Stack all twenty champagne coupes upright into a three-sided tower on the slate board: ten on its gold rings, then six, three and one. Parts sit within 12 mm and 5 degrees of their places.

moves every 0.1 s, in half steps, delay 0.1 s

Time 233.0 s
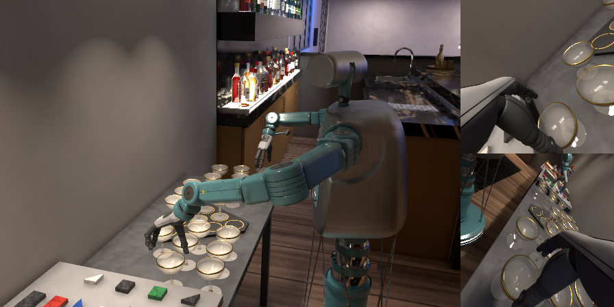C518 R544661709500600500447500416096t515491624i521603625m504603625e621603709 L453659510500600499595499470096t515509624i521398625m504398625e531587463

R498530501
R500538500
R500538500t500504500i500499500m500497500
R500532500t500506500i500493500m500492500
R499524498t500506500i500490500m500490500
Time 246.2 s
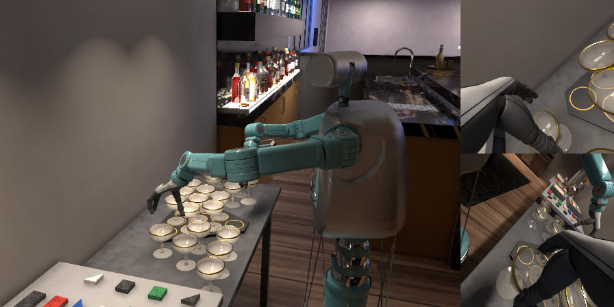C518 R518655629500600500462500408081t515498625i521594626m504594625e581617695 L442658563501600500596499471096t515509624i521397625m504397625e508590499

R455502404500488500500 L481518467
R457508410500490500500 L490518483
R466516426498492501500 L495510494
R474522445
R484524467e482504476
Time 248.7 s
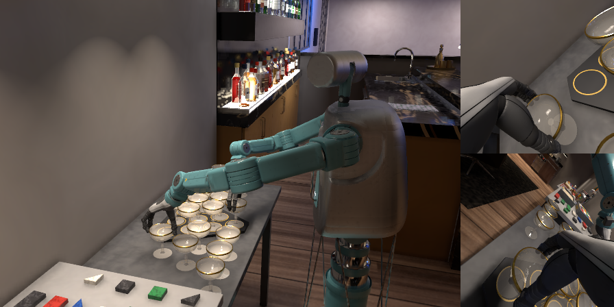C518 R507667606499600501471500404089t514493625i521598626m504597625e565623676 L439671558501600500595499470081t515502625i521405626m504405625e508597500

Ri500503500m500503500
R500494500t501500500m500505500 L500496500t500489501i499507501m500506500
R500484500t501501500 L500484500
R498468501t501500500i500501500 L500466503
R500452503t501499500i500501500 L500452510501502502500
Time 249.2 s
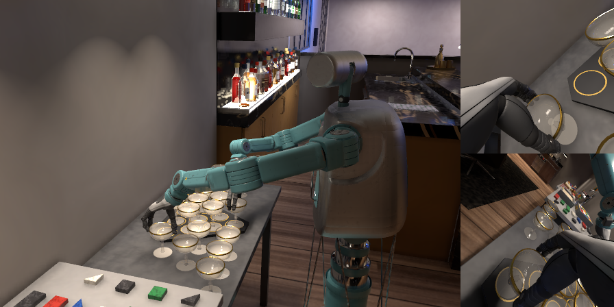C518 R506664606499600501471500404093t515493624i521601626m504602626e564622677 L439668558501600500596499470081t515501625i521405626m504406625e508595499

R503446518500502500500t500498500i500501500 L498452524500506500500e495472506
R503452538500504500500 L497460537500512500500e491476519
R505464561500512500500t500499500 L496470555500520500500e489486535
R508474576500522500500 L495480571500528500500
R508484586500530500500 L495490578500532500500
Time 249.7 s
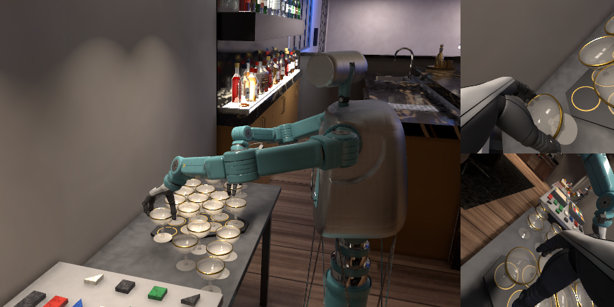C518 R508653618499600501462500408096t515491624i521601626m504602626e569617686 L438659570501600500590500457081t515501625i521405626m504406625e506591506

R508494588499536498500 L496498582500532500500
R508500588499538498500 L496502575500528500500
R509504587500538500500 L496506565501524502500
R508506586500540500500 L497510547501516502500
R507506587502540499500 L498516528498508501500
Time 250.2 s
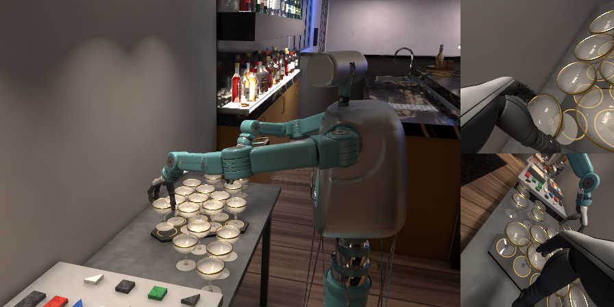C518 R510652642499600500432500426096t515491624i521601626m504602626e585615698 L437660588501600501578500437081t515501625i521405626m504406625e505596522

R509508587502538499500 L499514513
R509508587500538500500
R508508586500538500500e552480527 L500500500501500502500
R507510587500540500500 L500498500
R507512587500538500500
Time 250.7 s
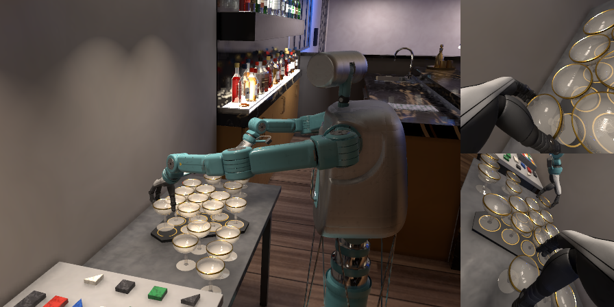C518 R512655665500600501411500455096t515491624i521601626m504602626e599610705 L437662590500600500577500436081t515501625i521405626m504406625e505597524

R509512587500536500500
R510514582503530500500
R507516574503520500500
R504518556500510500500
R503520535500504500500
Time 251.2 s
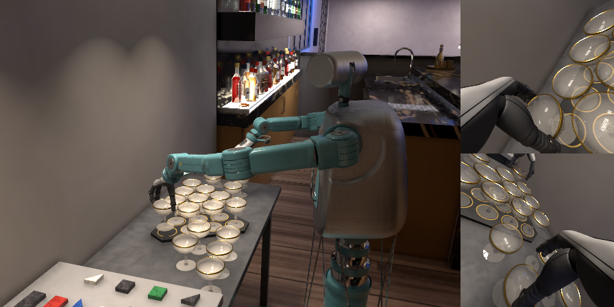C518 R514659685500600501403500477096t515491624i521601626m504602626e607607707 L437662590500600500577500436081t515501625i521405626m504406625e505597524

R503516518
hold
hold
hold
R499514498500502500500 L501510502
R500530497 L502520503
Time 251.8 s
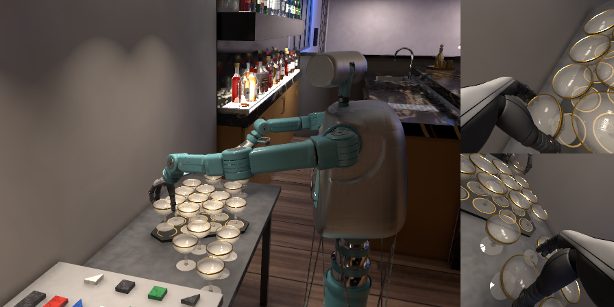C518 R514661688500600501403500477096t515491624i521601626m504602626e608608707 L437662590500600500577500436081t515501625i521405626m504406625e505597525

R500538497 L502524503
R500538500t500503501i500501500m500498500 L501520502
R500532500t500505501i500495500m500492500 L501514502
R500524500t500505500i500491500m500490500 L501510502t499492501i500505501m501504500
R500514500i500497500m500495500 Lt500497500i500502500m500501500
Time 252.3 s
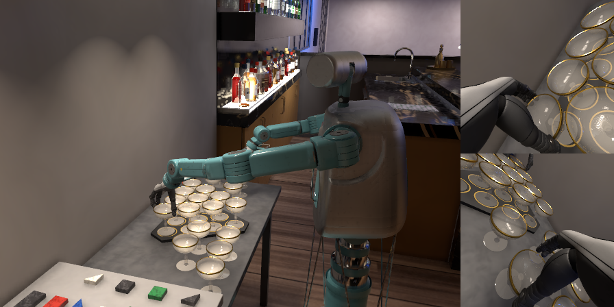C518 R514670687500600501402500478087t515495625i521597626m504597626e607611706 L438667591500600500577500436081t515501625i521405626m504406625e506600526

Rt500498500i500503500m500501500 L500504500t500501500i500499500m500499500
R502504499t500504501i499500500m500501500 Lt500501500m500499500
Rt500511502i500493501m500496500 Lt500501500i500498500m500498500
Rt500515502i500491501m500494500 Lt500502500i500498500m500497500
Rt500512501i500492501 Lt500504500i500496500m500496500
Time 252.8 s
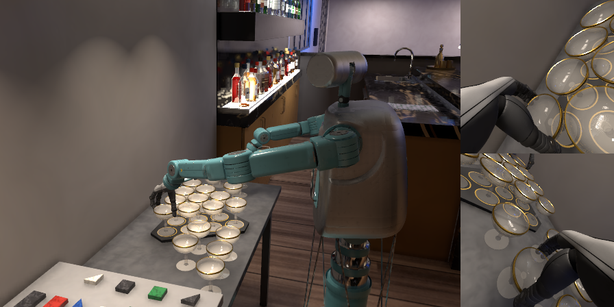C518 R514671687500600501402500478082t515498625i521595626m504594625e607612706 L438668591500600500577500436087t515504625i521402626m504403625e506600526

Rt501511501 Lt500502500
Lt500502500m500495500
R500494500 L500494500t500501500
R500484500 L500482500t500502500i500499500e496484498
R498464501 L500470500e495476494
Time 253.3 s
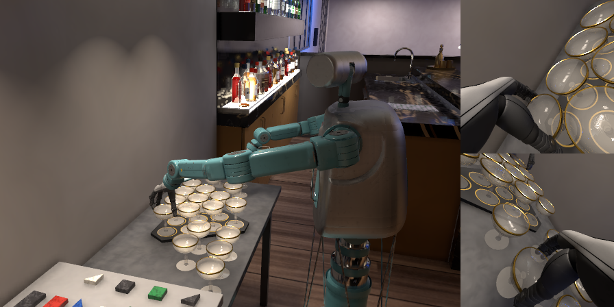C518 R514670687500600501402500478081t515499625i521595626m504594626e607611706 L438666591500600500577500436095t515508624i521398626m504397625e506599526

R497444500 L500462497t500501500
R496426495 L505464489
R495410489 L511466475
R486402478 L521476455
R478404467 L530482433
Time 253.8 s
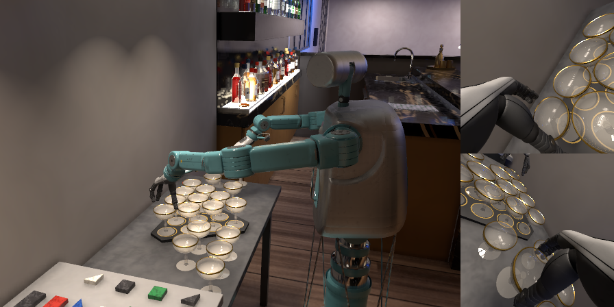C518 R513650685500600501402500478081t515499625i521595626m504594626e606606708 L440657586500600500577500436096t515509624i521399626m504397625e505593516

R470416452e449486495 L538490417
R463434440e437492489 L544494408
R456454426e427502479 L548500403e529484397
R449474416 L548504403
R444486410 L546506404500500497500
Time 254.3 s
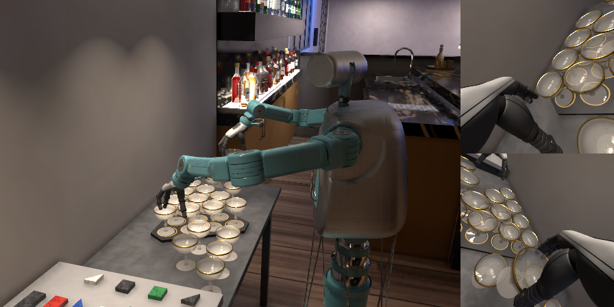C518 R502634668500600501402500478081t515499625i521595626m504594626e588605703 L452656561499600500577501436096t515509624i521399626m504397625e512589489

R444494407 L546510407
R443496405 L541510418
R444496407 L532512432
R444498410 L522514452
R446502413 L513516471
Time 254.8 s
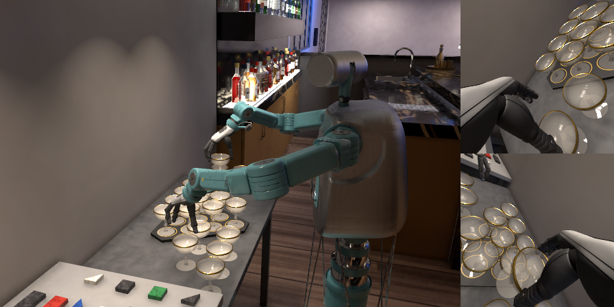C518 R487634643501600501402501478081t515499625i521595626m504594626e566607688 L461659541500600501577500436096t515509624i521399626m504397625e523589471

R452502421 L508512487
R462506434e456494450 L504506495
R471508454e470494465
R483512473
R493510488t499510501
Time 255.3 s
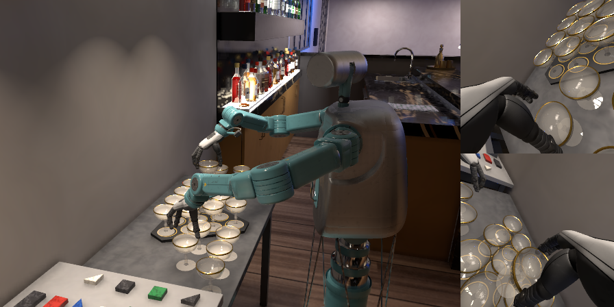C518 R478636628500600501402501478081t515499625i521595626m504594626e556607677 L463661539501600500577500436096t515509624i521399626m504397625e524590470

R499504496
hold
R500500500
hold
hold
R500510500 L498514501
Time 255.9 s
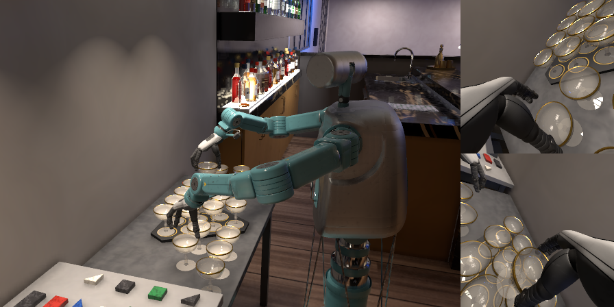C518 R477636627500600501402500478081t515499625i521595626m504594626e556607676 L462661540501600500577500436096t515509624i521399626m504397625e524590470

R502522499 L498530501e491504512
R503526500 L500538500
R501520502 L500538500t500497501i500500499m501502500
R500516500 L502534499t500495501i500505500m501508500
R500512500t501508501i499495501m500496500 L500524500t500495500i500508499m500510500
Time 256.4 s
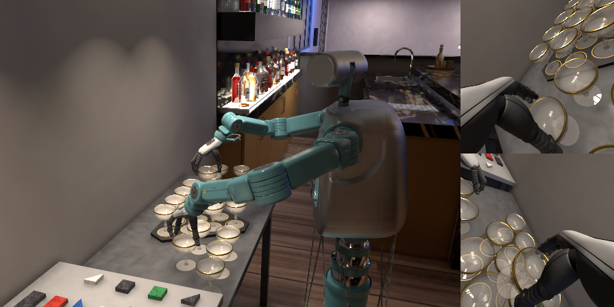C518 R478642627500600501402500478081t514499625i521595626m504594626e557610676 L462669540501600500577500436090t515506625i521403627m504400625e522592472

R502506499t500503500i500498500m500499500 L500514500i500500499m500505500
R500502500t500499500i500501500m500501500 L500508500t500501500i500492498m500499500
Rt500499500i500501500m500502500 L500504500t500496501i500495500m500499500
Rt500498500i500502500m500502500 L500502500t500490502i500502501m500503500
Rt500498500i500502500m500503500 Lt500485501i500510502m500506500
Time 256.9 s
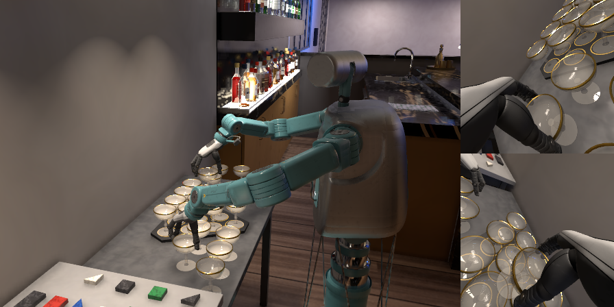C518 R478643627500600501402500478085t515496625i521597626m504596626e557610676 L462671540500600500577500436085t515502625i521400626m504405625e522593473

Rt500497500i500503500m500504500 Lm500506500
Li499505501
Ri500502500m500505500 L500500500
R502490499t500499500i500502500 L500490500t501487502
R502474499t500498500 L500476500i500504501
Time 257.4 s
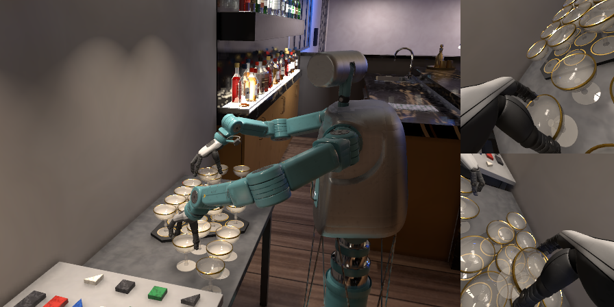C518 R478642627500600501402500478094t515493624i521601626m504602626e557610676 L462671540501600500577500436083t515502625i521402627m504407626e522593473

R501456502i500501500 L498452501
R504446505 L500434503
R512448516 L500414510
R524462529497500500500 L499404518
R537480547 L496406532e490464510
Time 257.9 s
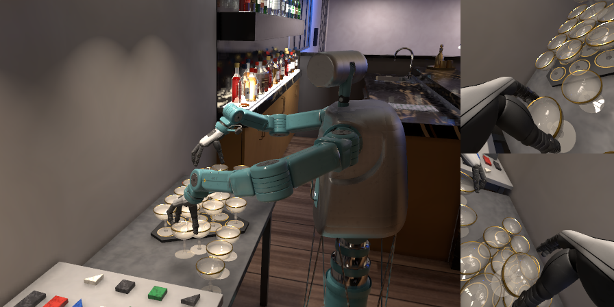C518 R480630630500600501402500478096t514491624i521602625m504603626e557605679 L462652542500600500577500436081t516500626i521404627m504404625e524587470

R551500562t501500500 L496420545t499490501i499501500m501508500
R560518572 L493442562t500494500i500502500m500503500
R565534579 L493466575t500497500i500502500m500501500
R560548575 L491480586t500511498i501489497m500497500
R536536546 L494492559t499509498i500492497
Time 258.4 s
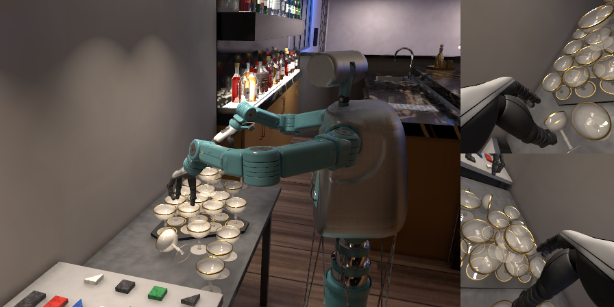C518 R496636649500600500402500478096t515491624i521602625m504603626e576609695 L460638559501600500577500436066t516492626i521410628m504410625e516582481

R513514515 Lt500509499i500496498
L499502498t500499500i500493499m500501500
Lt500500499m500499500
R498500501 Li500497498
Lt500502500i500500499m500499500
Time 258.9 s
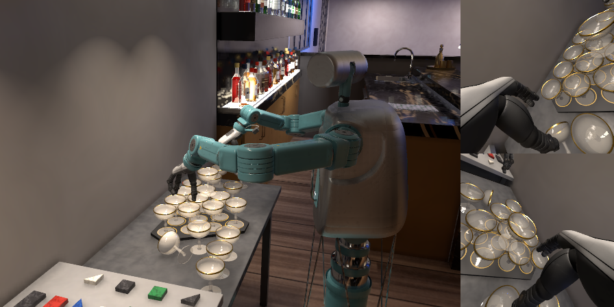C518 R497638651500600500402500478096t515491624i521602625m504603626e578610696 L460638562501600500577500436077t515498624i521403627m504408625e514582483

Lt500495501i500499500m500502500
Lt500504500i500494498m500496500
L496500501500494500500t500510500i500492498m500490500
L490500500498484501500t500512499i500493498m500489500
L483502497497474500500
